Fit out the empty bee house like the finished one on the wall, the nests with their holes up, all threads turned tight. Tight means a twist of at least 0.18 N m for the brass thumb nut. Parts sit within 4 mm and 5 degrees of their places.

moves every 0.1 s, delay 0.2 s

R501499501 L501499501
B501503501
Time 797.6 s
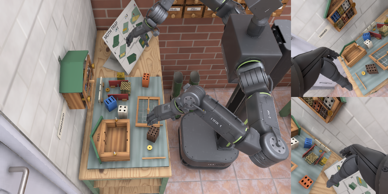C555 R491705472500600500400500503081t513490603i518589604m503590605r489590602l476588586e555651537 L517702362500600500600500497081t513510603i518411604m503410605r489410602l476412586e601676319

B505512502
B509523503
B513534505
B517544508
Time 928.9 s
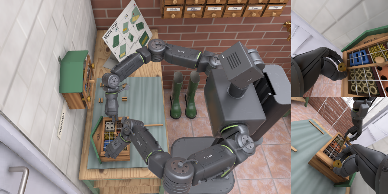C555 R463756395499600496504496400019t512523604i520555605m505555605r492536547l482535542e517710468 L465756348497600498587504550030t513482605i520439606m506439605r491466555l482467550e528687301

R500500499500517499500 L500500501500518500500
R500500499501534499500t501507499 L500500500500534500500t500494500i500507500m500505500
R500500499501547500500e509469517 L501500499500547500500t500499499i499503499m500501499e519505470
R500500499500555500500 L501500499500555500500t500494498i499504498m500502499l500500499
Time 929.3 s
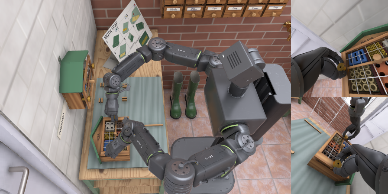C555 R463756395500600497487497401019t512523604i520555605m505555605r492536547l482535542e518707470 L465756349497600499594503534022t513479605i520445606m506444606r491466555l482467550e530687298

R501500500499557501500t501510498i499495499m500495498 L501499499501558500500t500489497i499506498m500504498r500500498l501500498
R502499500498557500500t501512497e504462491 L501499499501558500500t500487497i499508498m499505499
R502499500498557500500 L500498499501557501500t499489497m499506498r500500497l501499498
R501499500498559501500t502511497i498494498 L499498500501558502500l501500498e503534485
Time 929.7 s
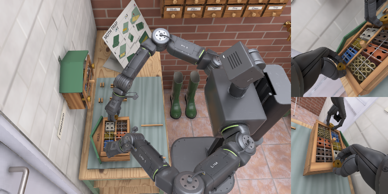C555 R463756395498600499431498428019t512523604i520554605m505554605r492536547l482535542e520693472 L465757348499600500596501472019t514476604i520445606m505444605r492466554l482467549e536689288

R500499500499561502500 L499498500502560502500r500500498
R500499500500563502500 L499498499502562501500r500500498l500500498
R500499500500564501500t502509498e489491448 L500498499503563500500i499506498m501504499
R500499500500556501500t501505499i500497499m500497499e493486446 L500498501503556500500t499495499i499503499m500502499
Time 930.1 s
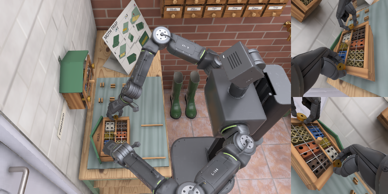C555 R463756395497600500401497487019t512523604i520555605m505555605r492536547l482535542e519688464 L465757348499600500558501419019t514477604i520446606m505445605r492466551l483467546e536701285

R501499500501543501500t500501500i500501500m500501500 L501498502503544501500t499500500i500501500m499500500r500500501l500500501
R501499500501516501500t500500499i500502500m500502500e500492479 L501498502502517501500t499501500i499500500m499499500
R501499501500485500500t501500500i500503500m500503500 L501498501501485500500t499502500i500499500m500498500e507493492
R501499501500460500500t501499500i500503500m500503500 L501499501500458500500t500502500m500497500
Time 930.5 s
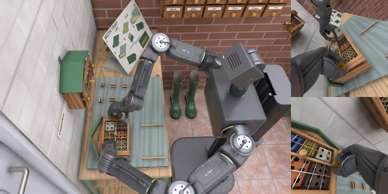C555 R463756395496600501407496536022t511521604i520556605m505556605r492536547l482535542e517684450 L464756348499600503511503401022t514479604i520444606m504445605r492467551l482467546e531708291

R502499501500444500500t501499500i500503500m500503500 L502499501499443500500t500503500i500498500m500497500
R502500501500438500500t500499500e509507545 L502499501500438501500t500502500i500498499
R502500501500437500500 L503498502501439501500t500501500
R501499501499439500500r500500501l500499501 L503498502502441501500e502471506
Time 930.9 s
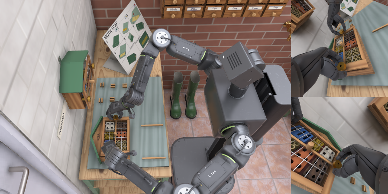C555 R463756394497600500401497484027t512519604i520559605m505559605r492536547l482535542e519684462 L464757348499600500561501421027t514481604i520442606m504441605r492467552l482467547e536700285

R500498501499442500500t501500500m500501500r500500503l500498504 L502498502502442501500i500498500r500500501l500500501
R498498500498443501500t501501500i500501500r500498505l501498507e497547523 L500498501501442502500t499499500i499500500m501500500r500500503l500500503
R498498500498441501500t501505500i500497500m500496500r500498507l501499506 L499497501500440502500t499495500i499504500m501504500r500500504l500500503
R499499501498436500500 L499497501500436502500
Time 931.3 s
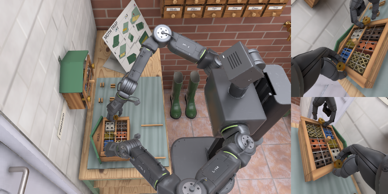C555 R463756394499600500433499426028t512519604i520559605m505560605r492535550l482533546e520691471 L465757348499600500597501475028t514481604i520440605m504441605r492467553l482467548e536692287

R501499501497441500500t500499500m500496500 L499497501500441502500t499495500i500504500m500504500e475493539
R502499500496454499500t500499500i500497501m500496501 L500498500499454502500t499500500i501500500m500499500e480489537
R503499499497483499500t500502499i500501500m500501500 L501499499499482501500t501495499i500501500m500501500r500500499
R502499500499515500500t500508498i500498499m500499499r500500499 L501499499499514500500t502490498i499503499m500504499r500500498l501500498
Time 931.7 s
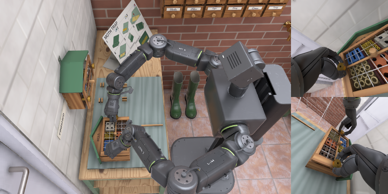C555 R463756395500600498491498400023t513520605i520557605m505555605r492534555l482533550e517707469 L465756348497600499592503538022t511479605i520444605m505444605r492467556l482467550e530689298

R502499500500540500500t501513497i499497499m500497498r500500497l500500498 L501499500500539500500t503486496i499505498m500505498r500500497
R502499499500554501500t501509498m500497499 L501499499500554500500
R502498499499558501500t502509498i499496499m500496499l501500498 L501499499500559500500t501487496i500506499m500505498r500500498l500500498
R502499499499558500500t502510498i499495499r500500498l501500498 L501500500500560500500t500488497r500500498e517508476
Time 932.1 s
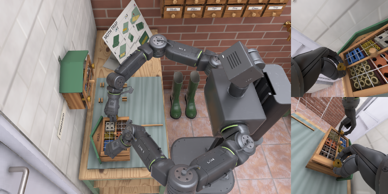C555 R463757395499600499462498408020t512523604i520556605m505555605r492534553l482533548e519703473 L465756348497600499599503511019t513477604i520445605m505445605r492467553l482467548e533689293

R502499499498558500500t502511498r500500498e500472486 L500499500501559500500t499489497m500506498r500500498l500500498
R501498500498559501500t503512497m500495498r500500498l500500498 L499499500501558501500r500500498l501499498
R501498500499560502500r500500498l500500498 L499498500502558501500e499542490
R500498499500562502500i500495498r500500498 L499498500501561501500r500500498l500500498
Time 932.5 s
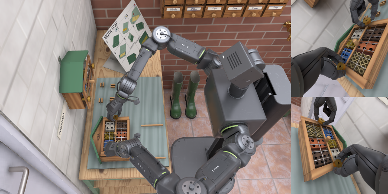C555 R463757395499600499413498450019t511524604i520556605m505555605r492534551l483533546e520691470 L465757348499600501584501446019t512476604i521446605m505445605r492467551l482467546e537693286

R500499499500565501500e489486446 L500499500502565501500
R500498499500560501500t501506499i500497499m500497499e493479441 L501499501503561501500t500494498i499502499m500502499
R501498500501547501500t500501500i499501501m500501500r500500501l500500501e497477446 L501498501503548501500t499500500i500501500m500499500r500500501l500500501
R501498500501531501500t501500500i499502501 L502498502502531500500t499501500i500499500
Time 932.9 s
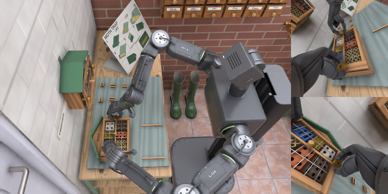C555 R463757395498600500402498518019t511523604i520555604m505554605r492534549l482533545e517687456 L464757348499600502531502405019t513478604i521446605m505446604r492467549l482467544e533706287

Rt501499500i500503500m500502500e500492477 L502498502501516500500t499501500i500499500m500498500
Rt501499500i500503500m500502500 Lt499502500i500498500m500498500
Rt501499500m500503500 Lt499502500i500497500m500497500
Rt501499499 Lt499502500
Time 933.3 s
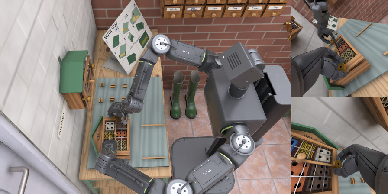C555 R463756395497600501409496542024t511521604i520558605m505557605r492534550l482533546e517683448 L465756348500600504505504400023t513480604i521444605m505444604r492467550l482466545e530709292

hold
Li500498500m500499500r500500502l500500501
Rt500499500 Li499499500r500500503
Rt501499501m500501500r500500502l500500501 Li499499500m500499501l500500501
R501499502l500500503 Lr500499503l500500501
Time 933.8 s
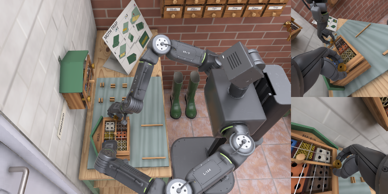C555 R463756395497600501410497543027t512520604i520559605m505559605r492534550l482533546e517683447 L465756348500600504504504400028t512482604i521441605m505441605r492467551l482466545e530709292

Lt501500500l500500501
Rr500500502l500500503 Lr500500502l500500501
Ll500500501
Rr500500502 Ll501501503
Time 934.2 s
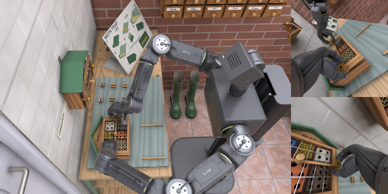C555 R463756395497600501410497543029t512519604i520559605m505560605r492534553l482533549e517682447 L465756348500600504504504400029t513482604i520440605m505440606r492466555l482466547e530709292

hold
R501500501500499500500r500500502 L501499501499499500500
R502500500500493500500 L501499501499493500500l500500501
R502499500500483500500 L501500501499483500500
R501499501500465500500 L500500500499464500500
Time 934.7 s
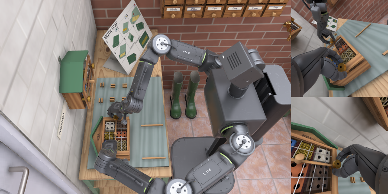C555 R463756395497600502410497543029t512519605i520559605m505560605r492533555l482533550e517683447 L465756348500600504504504400029t513482604i520440605m505440606r492467555l483467550e530709292

R501499501500448500500e507502543 L501500499499447500500
R501499501499438500500 L501499500500438501500
R502499501499436500500e509506542 L502498502501437501500
R502499502499438500500 L503498503502439501500e506472499
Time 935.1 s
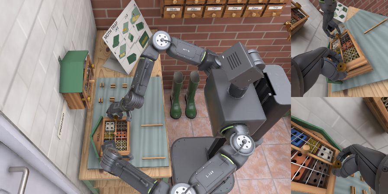C555 R463757395497600501400497503029t512519605i520560605m505560605r492533556l482533550e519683459 L464757348499600500545501411029t513482604i520440605m505440606r492467555l482467550e536703285

R501499501499441501500 L502498502502442501500
R499498500498443501500t500504500i500497500m500497500e499543530 L501498501501443502500t500497500i500503500m500504500
R498498500498442501500t500505500i500495500m500496500e494562523 L499498500501441502500t500495500i500505500m500506500
R499499502498441500500t500505500i500495500m500496500 L499498501500439502500t500495500i500505500
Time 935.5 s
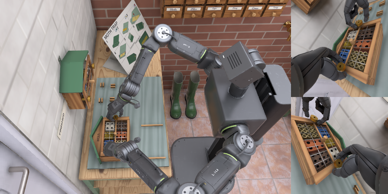C555 R464757395499600500422499438028t512519605i520559605m505560605r492533556l482533550e521688470 L465757348499600500591501459029t513482604i520440605m505440606r492467555l482467550e537695285

R500499503497447500500t500500499i500495500m500496500 L499497501500447502500t500495500i500500499m500501500
R501499501497459500500t500501500i500499500 L500497500499460502500t500498500i500501500m500502499e482494527
R502499500497488500500t500505499i500496499m500499500r500500499 L501498499499488501500t501493498i500503499m500504498r500499499l500500499
R502499500499517501500t500511498i499494498m500498499r500500498l501500498 L501499499499517500500t502488497i499506499m500506498r500500498l500500498
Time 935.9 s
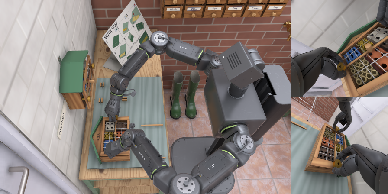C555 R463756395499600498473498404022t513521604i520556606m505555605r492533556l482533550e518706471 L464757348497600500598503521022t512479605i520444605m505444606r492467555l482467550e531694293

R502499500500540500500t501514496i499493498m500496498r500500497 L501499500500539500500t502487497m500506498r500500497l501500498e515502479
R502499500500551500500t501512497 L501499500500551500500t501487496i499505499m500506498l501500498
R502499500499555500500t502512497i499492498m500494498r500500498l500500498e505460495 L501499500501556500500r500500498l501500498
R502499500499557501500r500500498e501470488 L500499500501558500500i500506499r500500498l500500498
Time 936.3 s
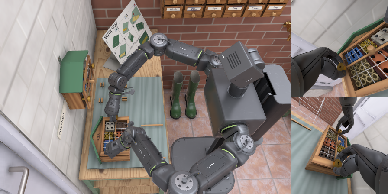C555 R463757395499600498456498410019t512524604i520555606m505555605r492533553l483533548e520699473 L465757348497600499600503504019t513477605i520445605m505446605r492467553l483467548e534693289

R502499500499559501500r500500498l500500498 L500499500501558501500t500489497r499500498l500500498
R501499500499561501500 L500498501501559501500
R501499500499561502500t504511497r500500498l500501498e489492463 L500498500501560502500i499506498m500507498r500500498l500500498
R501499500500563502500e489488452 L500498501502562501500
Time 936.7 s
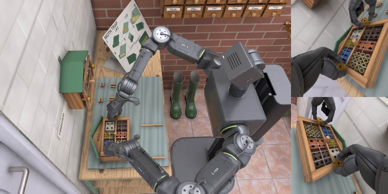C555 R463757395498600499411498454019t511524604i521555606m505555605r492533551l482533546e520691469 L465757348499600501582501442019t513477604i520446605m505446605r492467551l483467546e537698284

R501499500500561501500t502508498i499494499m500496499l500500499e492481442 L501498501502561501500t499492498i499504499m500504499
R501498500501550501500t500503500i500498500m500499500r500500501l500499501e495482446 L501498502502551500500t499497500i500501500m500501500r500500501l500500501
R501498501501531501500t499500500i500501500m500501500 L502498502502532500500t499500500i500499500m500499500
R501499501501500500500t500499500i500502500m500502500e501494494 L502499502501500500500t499501500i500499500m500498500
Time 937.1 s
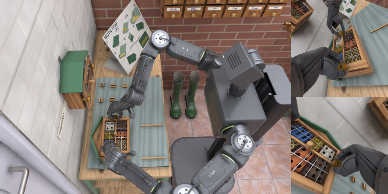C555 R463757395497600500402497521019t512523604i521555606m505555605r492533549l482534544e517686453 L464757348499600502527502404019t514478604i520445605m505446605r492467549l482467544e532707289

R501499501500472500500i500503500m500503500e505496521 L502499501500471500500t499502500i500498500m500497500
R502499502500450500500t501499500i500503500m500503500 L502499501499450500500t499502500i500498500m500497500
R502499501500440500500t500498500i500503500m500503500 L502499501499440500500t500503500i500497500m500497500
R502500502500436500500e509508543 L502499502500437501500t500501500
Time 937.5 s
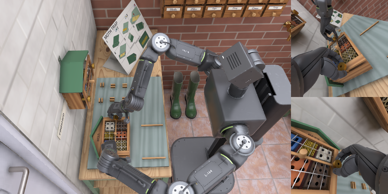C555 R463756395497600501402497520025t512520605i521557606m505558605r492533551l482533546e518684456 L464757348499600503530503405024t513480605i521443606m505443606r492467550l482467545e534706287

R501500501499437500500i500502500r500500501l500500501 L502499502501438501500i500498500m500498500r500500501l500500501e506469500
R501499501499439500500t501499500r500500502l500500502 L502498502502440501500r500500503l500500502
R500498500498441501500i499500500l500500502e499538525 L501498501502441502500t499500500i499499500l500500503
R498498500498441501500t501506500i499494500m500496500r499501504l500500504e495557520 L500497500501441502500t499495500i499505500m500505500r500499504l500500504
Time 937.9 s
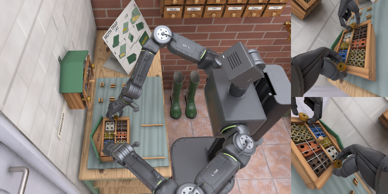C555 R464757395499600500413499451029t511519605i521560606m505560605r492533551l482533546e521686468 L465757348499600500584501446028t513481605i521440606m505441606r492467551l482467546e537695285

R499499501498438501500i499493500m500495500 L499497501500437502500t499494500i499506500m500506500
R500499502497438500500t500506500i500493499m500495500 L499498501499438502500t500494500i500506500m500506500e473491541
R501498501497449500500t500502499i500497499m500499500 L500498501499449502500t501497499i500502499m500501499
R502499500497469500500t500506498i499494498m500498499l501500499 Lt502492498i500502499m500503498r500500499l500500499
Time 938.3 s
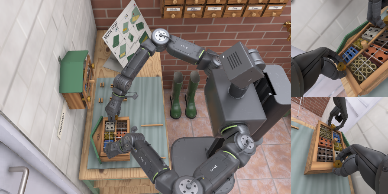C555 R463757395499600500463499407022t513522605i520556606m505556605r491534555l482533550e519704472 L465757348498600500599502511022t512478605i520444606m505444606r492466555l482467550e532692293

R503499499498502500500t500510497i499492498m500496498r500500497l501500498 L501498499499502500500t503487496i499503498m500504497r500500497l501500498
R502499500500531500500t500513497i499492498m500495498 L501499499499530499500t503485496i499504499m500505498e511503482
R502499500501549500500l501500498 L501499499500549499500t503486496r499500498l501500498
R502499500500557501500t502512497r500500498l501500498 L501499500500557500500m500504499r499500498l501500498e521506469
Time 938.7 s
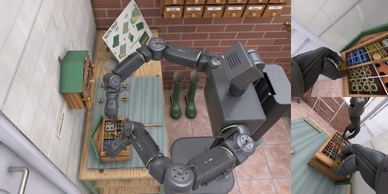C555 R463757395500600497488497401019t513523604i520555606m505555605r491534554l482533549e518707471 L464757348497600499593503536020t512478605i520446605m505445605r492466553l482467549e530691295

R502499500499559501500t503512497i498492498r500500498 L500499500501559500500t501488497r500500498
R502499500498559501500r500500498l500500498e502468490 L500499500501560500500t500488497r500500498l500500498
R501499501498559501500 L500499500501559501500r500500498l500500498
R501499501498560501500m499494498r500500498l500500498 L499498501501559502500
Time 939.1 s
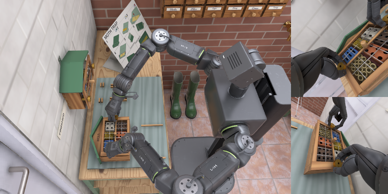C555 R463757395498600500432498427019t512524604i520555606m506555605r492534552l483533547e520693472 L465757348499600500597501474019t514476604i520445605m505445605r492466551l483467547e537693286

R501498501499562502500 L499498501501561502500t499489497i499506499r500499498l500500498
R501499500500565501500t503511497r500501498l500501498e489488451 L500498501502565501500
R501499500500564501500t502507498i499494498m500496499r500500499l500500499e492478439 L500498502502564500500t499492498i500504499m500503499r500500499
R501498501501552501500t500502500i500499500m500499500r500500501l500500501e496477443 L501498502503553500500t499498500i500501500m500501500r500501501l500500501
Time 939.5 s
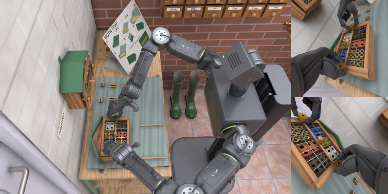C555 R463757395498600499401497486019t512524604i520555606m505555605r492534549l482533545e518690463 L464757348499600500560501420019t514477604i520445605m505445605r492466549l482467544e536703285

R501498501501536501500t499500500i500501500m500501500e500481457 L501498502503537501500t499501500i500499500m500499500
R502498501501520501500t500499500i500502500m500502500 Lt499501500i500498500m500498500
Rt500499500i500502500m500503500 L502499502500509500500t499501500i500498500m500497500
Rt501498500i500503500m500503500 Lt499502500i500497500m500497500
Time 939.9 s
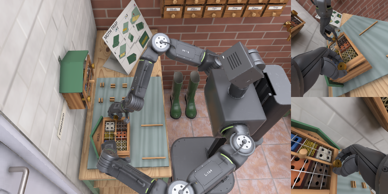C555 R463757395497600501408497540022t511522605i520556606m505556605r492534550l482533545e517683448 L464756348500600504508504400022t514479605i520443606m505445605r492466549l482467545e530709292

R501499501t501497500i500504500m500503500 L502499502m500497500
Rr500500501l500500501 Lt500502499
Rr500500503
R501500501500495500500i500500499l500500501 L502499500500495500500
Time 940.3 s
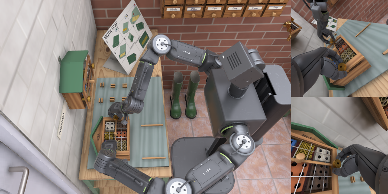C555 R463756395496600502410496544027t512520605i520559606m505559605r492534550l482534545e517682447 L464756348500600504503504400027t514481605i520441606m505442605r492466549l482467545e529709292

R500500501500487499500r500501503l500500501 L501499500500487500500t499500500r500500502l500500502
R500500501500470499500r500500502l500500501 L501500500499469500500l500500503
R500499501499452499500r500500502l500500501e506501540 L501500500498451500500r500499504
R501499501499441500500l500500501 L502499500499440500500m500499500r500500503
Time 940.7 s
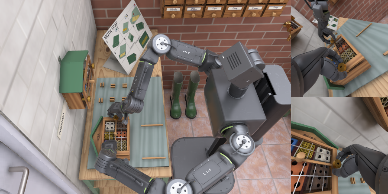C555 R463757395497600502407497536029t512519605i520561605m505560605r492534554l482533547e517683450 L464756348500600503512503401029t513482604i520440606m505441605r492466551l482467546e531708290

R502499502499437500500l500500501 L502498502501438501500r500500503l501500501
R502499502499438500500l501499503e508509538 L503498502502440501500l501500501
R501499501499441501500 L502498502502443501500l500500501e501478504
R500499500498443501500t500502500m501499500e501531528 L501498502501444501500i500503499m500501500r500500501l500500502
